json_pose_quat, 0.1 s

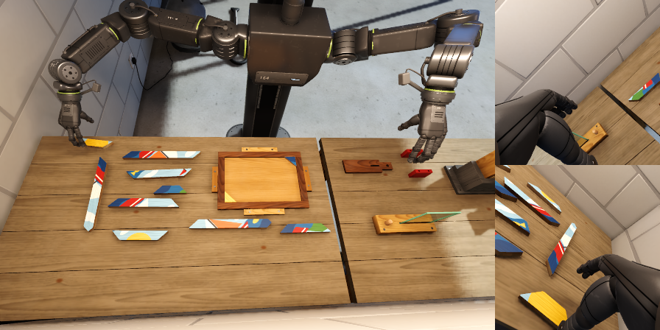R 347 -683 87, 0 0 -100, 100 -8 0, 81, tips 13 -11 103, 20 89 104, 5 90 105, -9 33 55, -18 33 50. L 501 277 313, 0 0 -100, -100 0 0, 81, tips 13 10 103, 18 -89 104, 3 -90 105, -11 -90 102, -24 -88 86. Base. Camera 863 -179 826, -48 6 -87, 0 100 7
{"right": {"position": [0.347, -0.683, 0.087], "rotation": [0.002, -0.736, -0.677, -0.001], "gripper": 0.081, "thumb": [0.013, -0.011, 0.103], "index": [0.020, 0.089, 0.104], "middle": [0.005, 0.090, 0.105], "ring": [-0.009, 0.033, 0.055], "little": [-0.018, 0.033, 0.050]}, "left": {"position": [0.501, 0.277, 0.313], "rotation": [0.000, 0.707, -0.707, -0.001], "gripper": 0.081, "thumb": [0.013, 0.010, 0.103], "index": [0.018, -0.089, 0.104], "middle": [0.003, -0.090, 0.105], "ring": [-0.011, -0.090, 0.102], "little": [-0.024, -0.088, 0.086]}, "base": [0.000, 0.000, 0.000]}

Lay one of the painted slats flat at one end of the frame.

{"right": {"position": [0.346, -0.682, 0.081], "thumb": [0.013, -0.009, 0.104], "index": [0.020, 0.084, 0.105], "middle": [0.005, 0.088, 0.105], "ring": [-0.009, 0.034, 0.056], "little": [-0.017, 0.033, 0.051]}}
